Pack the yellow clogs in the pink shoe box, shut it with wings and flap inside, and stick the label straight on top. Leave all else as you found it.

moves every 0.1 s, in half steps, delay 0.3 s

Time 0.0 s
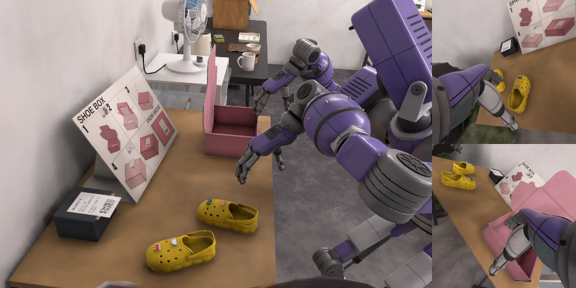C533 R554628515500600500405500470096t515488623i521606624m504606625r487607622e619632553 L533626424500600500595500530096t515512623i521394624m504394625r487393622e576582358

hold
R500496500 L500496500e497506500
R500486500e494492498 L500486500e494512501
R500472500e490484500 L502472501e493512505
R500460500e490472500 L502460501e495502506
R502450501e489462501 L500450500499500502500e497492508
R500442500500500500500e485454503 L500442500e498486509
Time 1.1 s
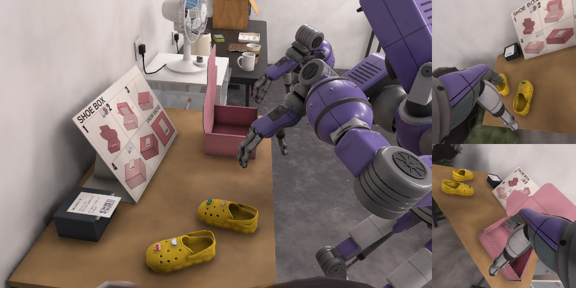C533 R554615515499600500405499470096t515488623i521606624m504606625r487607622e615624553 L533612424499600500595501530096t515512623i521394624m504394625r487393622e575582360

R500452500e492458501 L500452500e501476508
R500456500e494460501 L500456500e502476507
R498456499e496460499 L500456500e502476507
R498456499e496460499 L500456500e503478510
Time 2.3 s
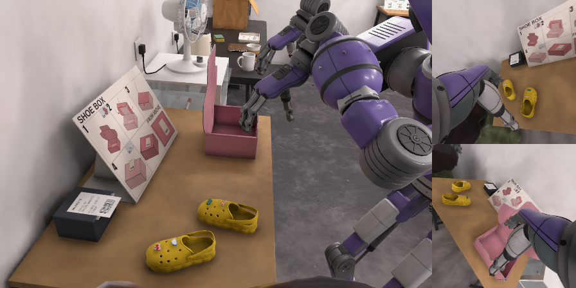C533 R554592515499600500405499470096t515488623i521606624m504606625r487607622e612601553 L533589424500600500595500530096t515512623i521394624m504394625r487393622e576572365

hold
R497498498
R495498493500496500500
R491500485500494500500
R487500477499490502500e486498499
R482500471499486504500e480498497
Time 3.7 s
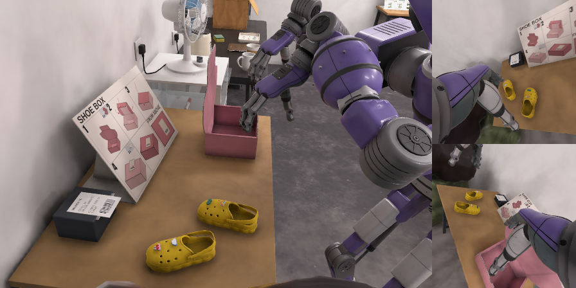C533 R546592500496600499413496450096t515488623i521606624m504606625r487607622e602596553 L533589424500600500595500530096t515512623i521394624m504394625r487393622e576572365

R485510438499476504500e471472495
R487514442500476503500e474470497
R489518446500478503500e477466497
R491520453499480502500e483466499
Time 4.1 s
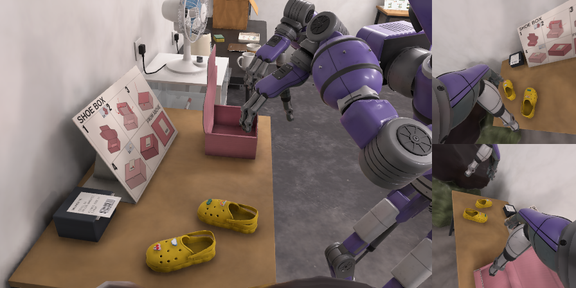C533 R542592488494600498423494437096t515488623i521606624m504606625r487607622e595590552 L533589424500600500595500530096t515512623i521394624m504394625r487393622e576571366

R494526459500482500500e487466500
R492528468500486500500e492464501
R493528477500490500500e498464503
R494532485498492499500e502464501
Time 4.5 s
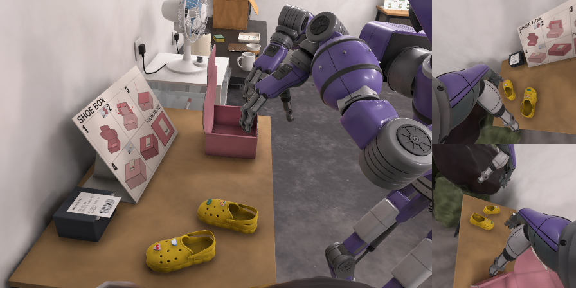C533 R539596475493600498436494423096t515488623i521606624m504606625r487607622e591583552 L533589424500600500595500530096t515512623i521394624m504394625r487393622e576572366

R492532494498494499500e508464506
R493532502498498499500e512462507
R494532511498502499500e515462510
R495532516497504498500e519468508 Le500502500
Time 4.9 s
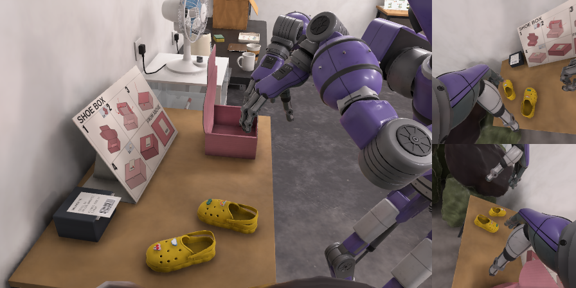C533 R538603470494600499443495418096t515488623i521606624m504606625r487607622e590575553 L533589424500600500595500530096t515512623i521394624m504394625r487393622e576572366

R494530521497504498500e523474510
R493528525496506499500e527476511
R496532528496508499500e527480508
R498526529496510499500e528486509
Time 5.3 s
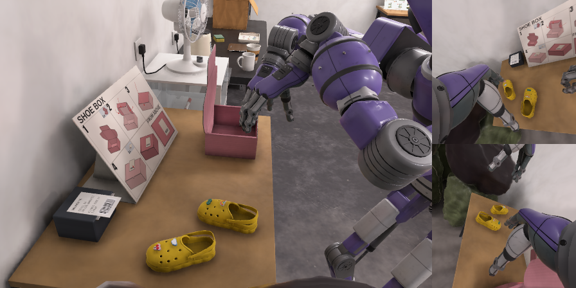C533 R537610471496600497443496418096t515488623i521606624m504606625r487607622e593568554 L533589424500600500595500530096t515512623i521394624m504394625r487393622e576572366

R499524527496510499500e527488508
R499522527496508499500e525488507
R502518524496508499500e522492504
R501514521496508502500e522494504
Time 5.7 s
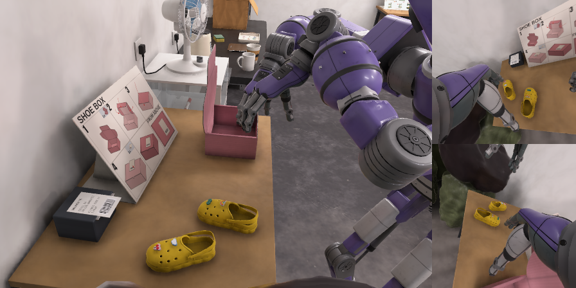C533 R535616477496600494438493422096t515488623i521606624m504606625r487607622e599564556 L533589424500600500595500530096t515512623i521394624m504394625r487393622e576572366

R501512518497506500500e518494504
R499510514497504500500e512496501
R500508510497504500500e509500502
R501504506
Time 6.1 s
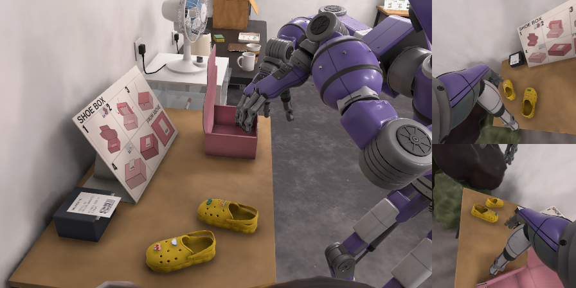C533 R535620482496600491434491426096t515488623i521606624m504606625r487607622e604562557 L533589424500600500595500530096t515512623i521394624m504394625r487393622e576572366

R500502503
hold
hold
hold
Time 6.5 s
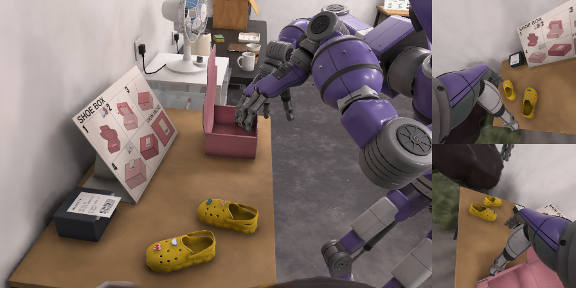C533 R535621484495599489432489428096t515488623i521606624m504606625r487607622e606561558 L533589424500600500595500530096t515512623i521394624m504394625r487393622e576572366

B501498495
B502493482
B504487465
B506482450
B508478439
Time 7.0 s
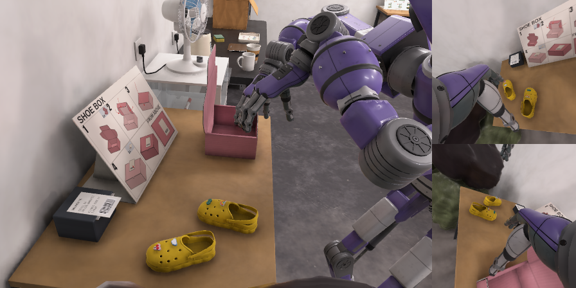C533 R535621484495599490432489428096t515488623i521606624m504606625r487607622e606561558 L533589424500600500595500530096t515512623i521394624m504394625r487393622e576572366

B508475431
B508473428
B508474429
B507476436
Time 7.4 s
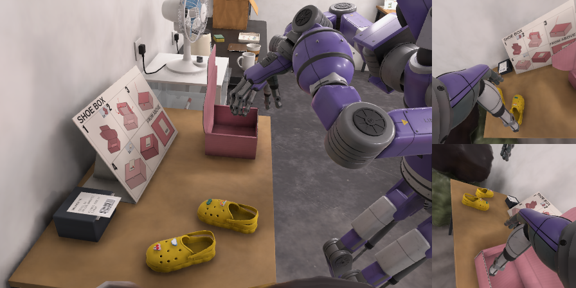C533 R538621506494599490422489438096t515488623i521606624m504606625r487607622e618561569 L528589447500600500599500516096t515512623i521394624m504394625r487393622e563572383

B506480446
B505485460
B503492476
L500500497 B501497491
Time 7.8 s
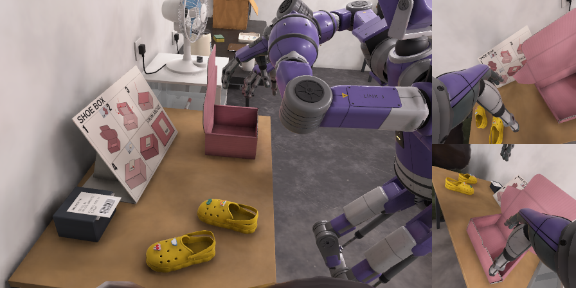C533 R548622538492599492411489455096t515488623i521606624m504606625r487607622e639561583 L525589482500600500600500496096t515512623i521394624m504394625r487393622e547572412

hold
hold
hold
hold
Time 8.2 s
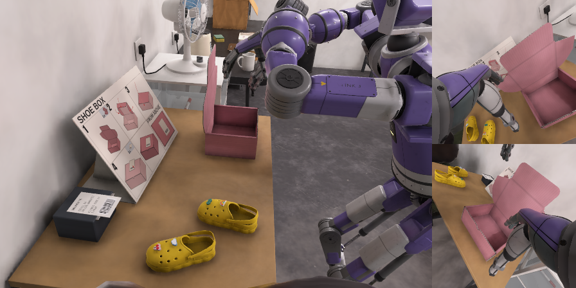C533 R554622550491599492408489462096t515488623i521606624m504606625r487607622e648561588 L527589497500600500599500488096t515512623i521394624m504394625r487393622e542572425

R492504471499494502500 L490512474498510499500e496494456
R484508439499488502500 L481526447497522498500e497490414
R476512418499484502500 L474536423498530496500e502506390
R472514409499482504500 L471538417498534496500
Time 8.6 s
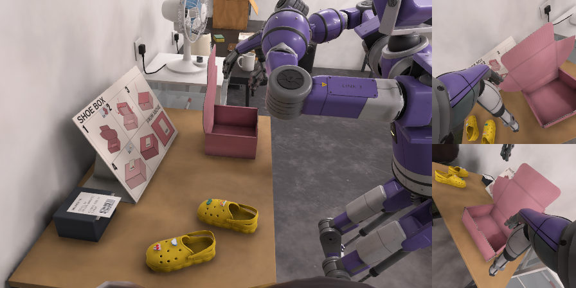C533 R553621550492599492408489462096t515488623i521606624m504606625r487607622e648561588 L527589496500600500599500488096t515512623i521394624m504394625r487393622e542572425

R471516401496480505500 L468544411497538495500
R472514397496478505500 L467544409495538496500
R472516397498478503500 L467546406495538496500
R470516395499478504500 L467546406497540495500
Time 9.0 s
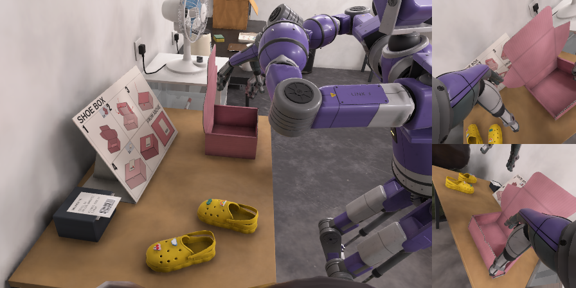C533 R549624534491599490413487453096t515488623i521606624m504606625r487607622e637568590 L522596482502600498595498469096t515512623i521394624m504394625r487393622e543573404

R470514395499480504500 L467546409497538495500
R470516395496480505500e406554465 L466546407497538495500
R472516397496480505500 L466546407495536496500e545510433
R470516398499480504500 L467548409497534498500
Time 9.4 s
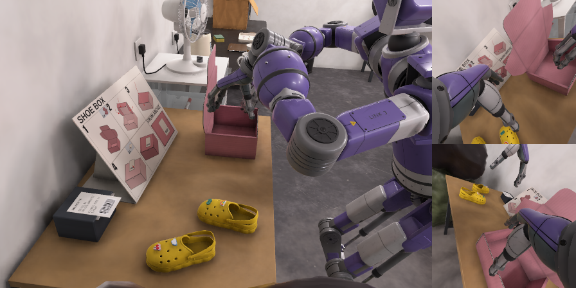C533 R543627512490599487422484440096t515488623i521606624m504606625r487607622e618582588 L515605462504600494582493443096t515512623i521394624m504394625r487393622e550581382

R472518397499480504500 L469550407497532498500
R471520394498482503500 L467552406497528498500
R470522395498484503500 L467552409497526498500
R470524395498486503500 L469552410497526498500
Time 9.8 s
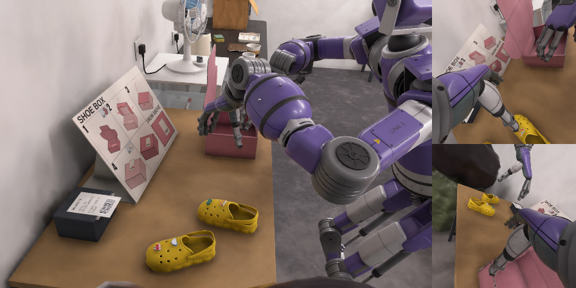C533 R537630490489598484432481429096t515488623i521606624m504606625r487607622e598593578 L508615443505599490564490424096t515512623i521394624m504394625r487393622e559584368

R472524397498486503500 L469552410497526498500
R472524397498486503500 L469552410497526498500
R469522400496486505500e450516418 L469552410497526498500
R469524400496486505500e454510416 L468552411496526499500
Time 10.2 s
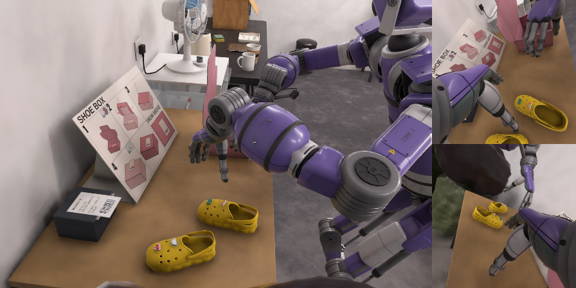C533 R530635467490598481442479422096t515488623i521606624m504606625r487607622e582602562 L501626423505599488547487413096t515512623i521394624m504394625r487393622e565587362

R469522400499486504500 L468550411496526499500
R472524397499486504500 L470548415497524498500
R472524399498488503500 L482528448497514498500
R471522407498488503500 L494510482497506500500
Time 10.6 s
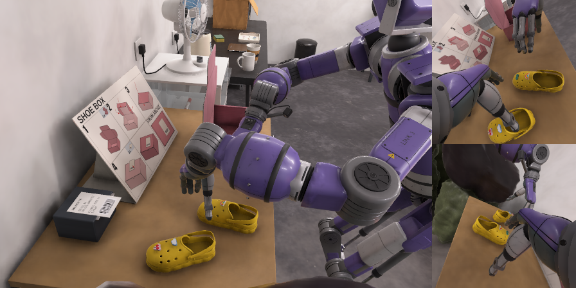C533 R524640445490597479451476416096t515488623i521606624m504606625r487607622e570606544 L495637404504599485529485406096t515512623i521394624m504394625r487393622e566589363

R482512442498492503500
R492504481
hold
hold
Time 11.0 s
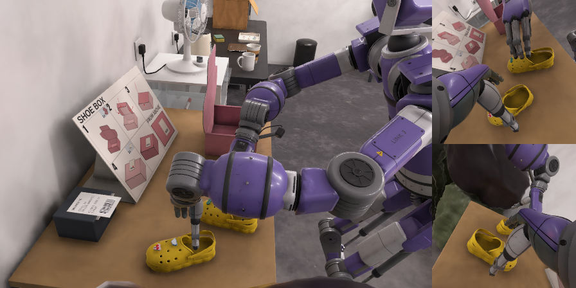C533 R518645423491597477460475412096t515488623i521606624m504606625r487607622e564607523 L490644392504599484518483403096t515512623i521394624m504394625r487393622e562590367

R504532501t500502501i500498501m500497500r500497500 L505532504500492500500t500498501i500502501m500503500r500503500
R506564499500498500500t500508501i500492501m500492500r500492500 L511564506500486500500t500492501i500508501m500508500r500508500e515520491
R506572499500496500500t500511501i500489501m500488500r500488500 L509572505t500489501i500511501m500512500r500512500
R501554498t500512500i500487500m500488500r500488500 L502552501t500488500i500513500m500512500r500512500
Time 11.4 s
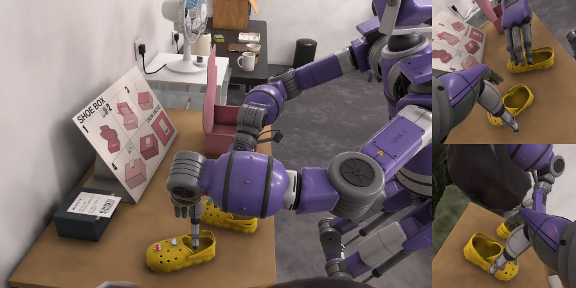C533 R517646421490597476462474411096t515488623i521606624m504606625r487607622e563607520 L490644392503599483518483403096t515512623i521394624m504394625r487393622e562590367

R502538501t500512500i500489500m500488500r500488500 L502538501t500488500i500511500m500512500r500512500
R499520502t500513500i500488500m500488500r500488500 L500520500t500487500i500512500m500512500r500512500
Rt500514500i500488500m500488500r500488500 Lt500486500i500512500m500512500r500512500
Rt500502500i500501500m500501500r500495500 Lt500498500i500501500m500501500r500505500
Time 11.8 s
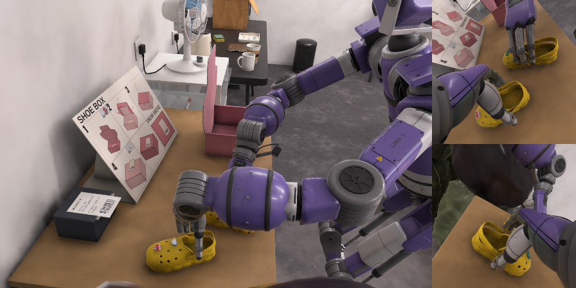C533 R518659421490597476463474411081t515499624i521594625m504595625r488595622e566612519 L492657393505598483524483404081t515501624i521406625m504405625r488405622e564595367

Rt500508500i500498500m500500499 Lt500492500i500501500m500499500r500501500
Rt501515500i500495500m500499500 Lt500485500i500504500m500500499r500501500
Rt501519499i500491500m500496500r500498500 L500500500t500481499i500508500m500503500r500503500
Rt501517499m500495500 Lt500484499
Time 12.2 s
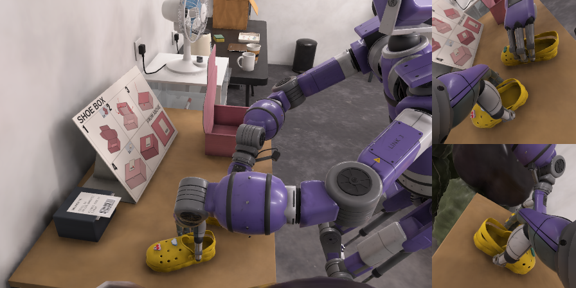C533 R518661421490597476463474411064t515506624i521585625m504586626r488582622e567613518 L492659393504599483524483404061t516492624i521417625m504417625r487416622e564596368

Rt501517498i499489499m500493499r500497500 Lt500483498i500511499m500506499
Rt500517498i499488499m500493499r500497500 Li499512499m500506499
Rt500517498m500493499r500496500 Lt501483498m500507499r501504499
hold
Lm500505500r501504500
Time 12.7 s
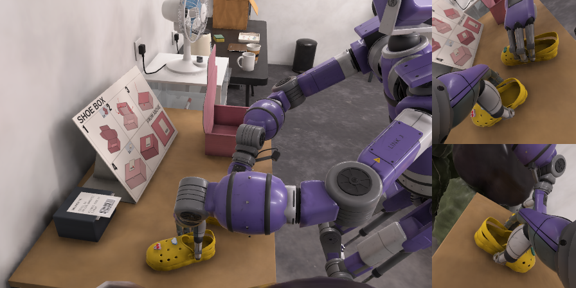C533 R518661421490597476463474411059t515511624i521585625m504586625r487582622e567613518 L492659393504598483524483404056t515488625i521417625m504416625r487416622e564596368

Ri500491500r500497499
Rt501518498i500489500m500494500r500497499
Lt501482497i500512499m500506499r500504500
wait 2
R500484503500502500500e494490508 L500484500r500504499
R499466507500504500500 L502464501
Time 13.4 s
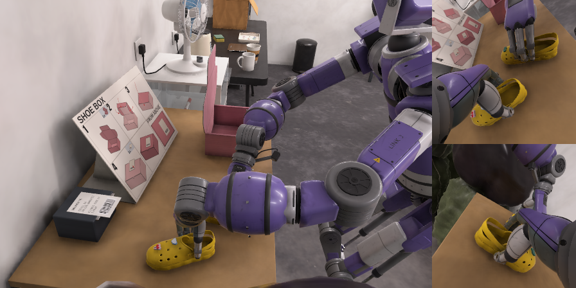C533 R518661421490597476463474411055t515512624i520582626m504583625r487579621e567613518 L492659393504598483524483404051t516485624i521419625m504419625r488419622e564596368

R498456519500512500500t501518497r500497500 L503446500t500485498
R498454532500520500500t501519497i500490498m500494499 L507436498t500487498i500509499
R498454552500530500500 L511420499t500488499i500508499m500503500
R497456569500540500500 L516412500t500489499i500507499
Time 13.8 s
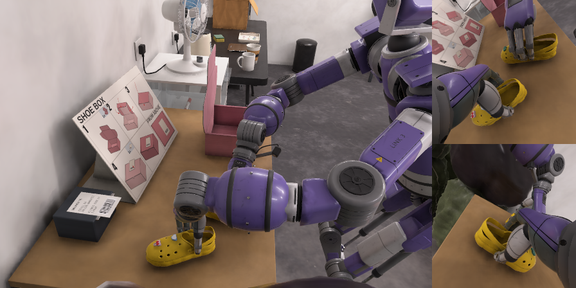C533 R518658421490597476462474411053t515513624i521581626m504582625r487579621e566612520 L492656393504598483524483404048t516484624i521421626m504421625r487421621e564594367

R496460580500548500500 L517406498t500490499m500502500
R494462589500554500500t499516498i500492500m501495500r501495500 L518408496t500491499i500505500
R493464591500556500500t498514498i500494500m501496500r501496500 L511442499t500492499i500504499m500501499e505472487
R493464591502556501500t498512498i500495500 L504478501t500493499r500501500
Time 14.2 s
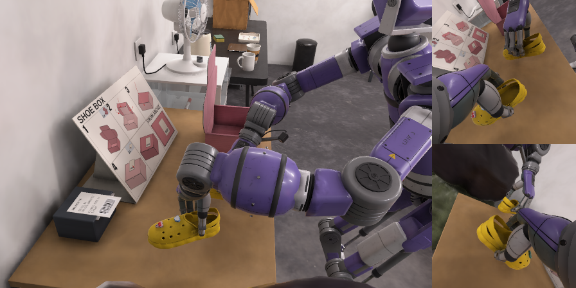C533 R517647434484597479440474424047t516516624i521577624m503579625r487579621e569613529 L495637393504598483524483404048t515484624i521421625m504421625r487422621e566589362

R491464592503558500500t498510499i500497500m500498500r500498500 L500498500
R493462593501558498500t498507499i500498500m500499499r500499500e513498523 Lt500491499i500506500m500502500
R494462592501556498500t498505499i500499500e508494519 Lt501487499i500508500m500503500r500502500
R491462592503556500500t499504499i500500501m500500499e502494514 Lt501485498i499509500m500504500
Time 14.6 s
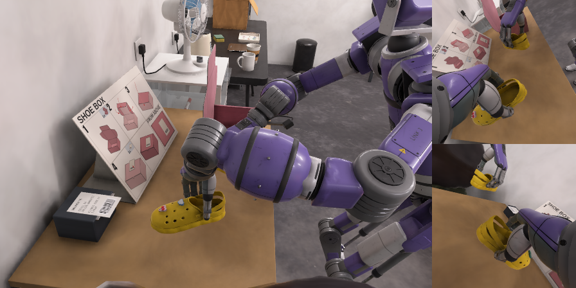C533 R515639454477596487415473454047t516516624i521577625m504578625r488578622e575617538 L497627392504598483524483404049t515485624i521421625m504421625r487421621e568583359

R491466592503556500500m500499500r500497499e498494509 Li499509499m500504499
R492466585503552500500t500509499i500498500e495492506 Li499510499m500505499
R497478553501534498500t500512499i500495499m500497500e496492502 Lt500487498i500508499m500504499
R500492520 Lt500489498i500507499r501502500
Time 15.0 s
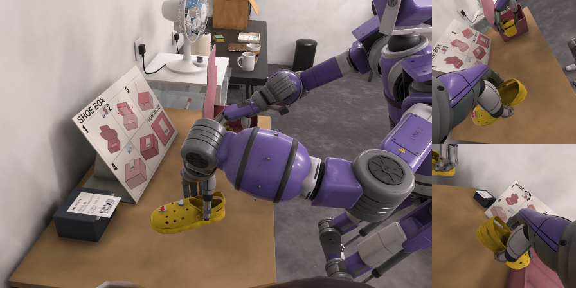C533 R513631474474596497404474493049t515515624i521578626m504579625r487579622e577617543 L497627392504599483524483404049t516484625i521421626m504421625r487421622e567583359

R499500502503502500500 Lt500490498i500506499m500503499
Lt500491499
Rt500510499i500497500 Lt500491499
Rm500498500 Lt500490499i500507500
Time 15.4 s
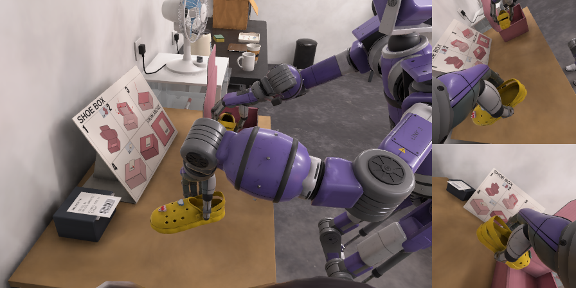C533 R513627483474597502404474512048t515515624i521577625m504579625r487579621e577616544 L497627392504599483524483404048t516484624i521421625m504421625r487421622e568583359

Rt499509499 Lt500488499
Lr500502500
R501500498r501497500 Li500507499
Rt499508499 Lt500489499
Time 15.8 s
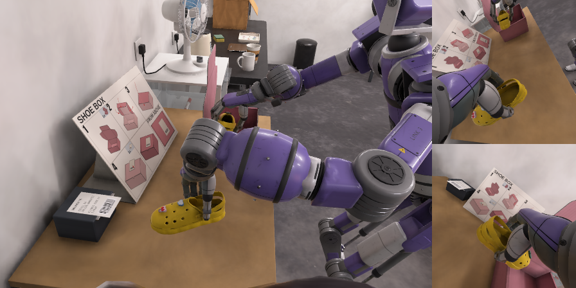C533 R513627483474597503404474512048t515515624i521578626m504579625r487579621e577616544 L497627392504599483524483404049t515485624i521421626m504421625r487422622e567583359

Ri500497499 Lt500490499i500505499m500502500
Lt500491499
hold
Rt499510499 Li499506500 B499499500
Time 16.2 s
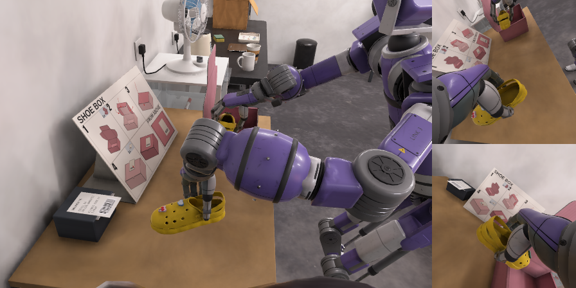C533 R513627483474597503404474512049t515515624i521578626m503579626r488579621e577616543 L497627392504599483524483404048t515485625i521422626m504421625r487422622e567583359

Rt499511499i500496500m501498499 Lt501490499 B498496500
B497490500
Li500507499 B496484500
Rt499512499 Lt500490499 B494479500
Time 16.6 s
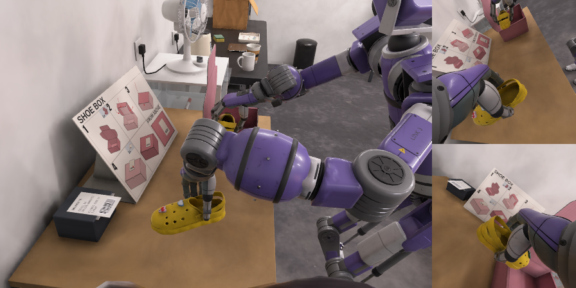C533 R513627483474597503404474512049t515515624i521578625m503579626r488579622e577616544 L497627392504599483524483404049t515485625i521421626m504421625r487422622e568583359

R500500503i499496500 B492475500
B491471501
Rt499511499 B490467501
Rt499510499 B489465500
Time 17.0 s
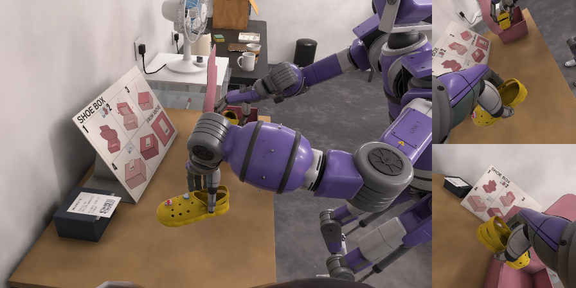C533 R516627490474597503404474512048t515515625i521578625m504579625r488579622e579616549 L500627399504599483524483404049t516485625i521421626m504421625r487422622e570583365

Rt499509499i500497500r500497500 B489463500
Rt499508499m500498500 B489462500
B489463500
Rt499507499 B489464500
